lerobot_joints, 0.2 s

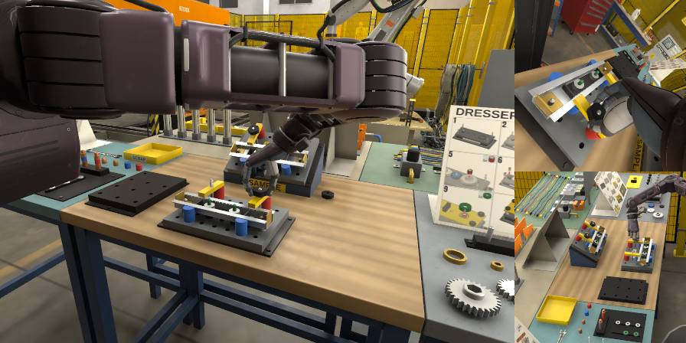R joints 86 55 -105 90 127 -63 -83, 452 -187 82, -1 0 -100, -24 97 0, 26, tips 13 18 104, 21 57 105, 3 57 105, -8 34 53, -17 33 48. Torso joints 701. Base. Camera -150 -433 366, 87 36 -34, 39 -92 2
{"j1.pos": 86.3, "j2.pos": 54.7, "j3.pos": -104.6, "j4.pos": 89.9, "j5.pos": 126.6, "j6.pos": -63.4, "j7.pos": -83.2, "grip.pos": 32, "thumb_x.pos": 13.1, "thumb_y.pos": 18.4, "thumb_z.pos": 104.2, "index_x.pos": 21.0, "index_y.pos": 56.8, "index_z.pos": 105.4, "middle_x.pos": 3.0, "middle_y.pos": 57.0, "middle_z.pos": 104.9, "ring_x.pos": -8.0, "ring_y.pos": 33.7, "ring_z.pos": 52.6, "little_x.pos": -17.4, "little_y.pos": 32.7, "little_z.pos": 47.7, "t1.pos": 700.7, "forward.pos": 0.0, "left.pos": 0.0, "turn_left.pos": 0.0}

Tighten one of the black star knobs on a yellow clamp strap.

{"j1.pos": 89.2, "j2.pos": 59.0, "j3.pos": -108.5, "j4.pos": 96.9, "j5.pos": 123.4, "j6.pos": -51.8, "j7.pos": -68.2, "grip.pos": 14, "thumb_x.pos": 17.8, "thumb_y.pos": 59.3, "thumb_z.pos": 84.4, "index_x.pos": 17.4, "index_y.pos": 34.7, "index_z.pos": 96.3, "middle_x.pos": 4.7, "middle_y.pos": 35.7, "middle_z.pos": 95.0, "ring_x.pos": -8.0, "ring_y.pos": 33.7, "ring_z.pos": 50.6, "little_x.pos": -16.9, "little_y.pos": 33.7, "little_z.pos": 46.3, "t1.pos": 698.3, "forward.pos": -0.1, "left.pos": 0.0, "turn_left.pos": 0.0}
